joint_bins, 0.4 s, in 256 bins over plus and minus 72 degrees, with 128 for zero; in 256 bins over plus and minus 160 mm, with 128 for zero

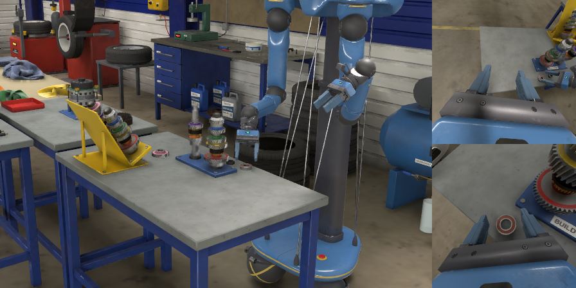R joints -23 -7 100 20 -48 152, 485 22 52, 54 51 -67, 69 -72 0, 70. L joints 49 2 142 51 -106 146, 427 366 332, 77 -24 -59, -29 -96 0, 55. Torso joints 705. Base. Camera 2038 1685 815, -61 -73 -30, -77 64 1

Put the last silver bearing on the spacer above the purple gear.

128 128 124 129 132 126 190 128 128 128 128 128 128 150 128 128 128 128
